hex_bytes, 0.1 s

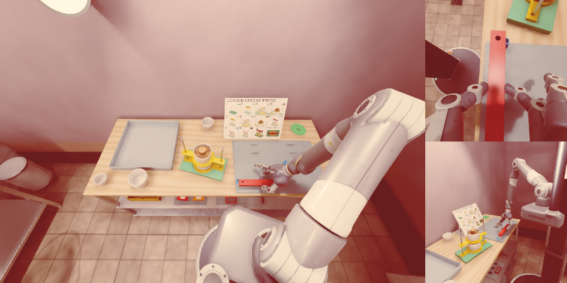R 292 897 333, -45 89 1, 2 0 100, 30, tips 0 -28 175, 30 104 172, 0 26 177, -30 103 173. Base. Head 19 55. Camera 980, 0 82 57, 100 0 0

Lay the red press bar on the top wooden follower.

902836786800800800E698008008008008037F2800800800800800800800800800800800
